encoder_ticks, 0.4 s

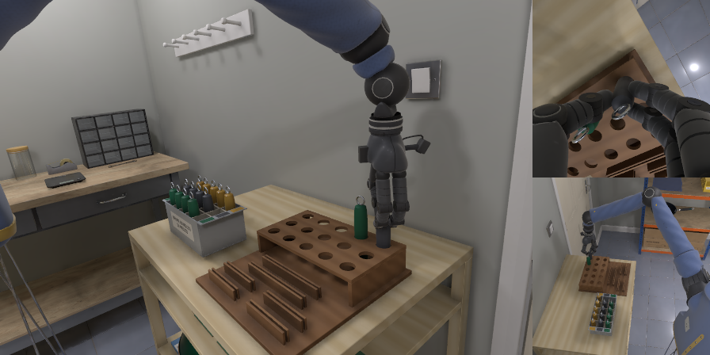R joints -35 118 7 84 -56 27 -119, 680 -809 138, 6 5 -100, -74 -67 -8, 15, tips 0 -20 176, 15 18 177, -15 17 178. Torso joints 709. Base. Camera 67 -1084 432, 68 67 -28, 68 -73 -10
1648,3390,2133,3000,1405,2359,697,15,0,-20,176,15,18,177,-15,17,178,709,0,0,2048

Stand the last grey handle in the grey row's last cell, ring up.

1651,3390,2132,3001,1404,2360,697,0,0,-5,170,15,8,174,-15,4,173,709,0,0,2048
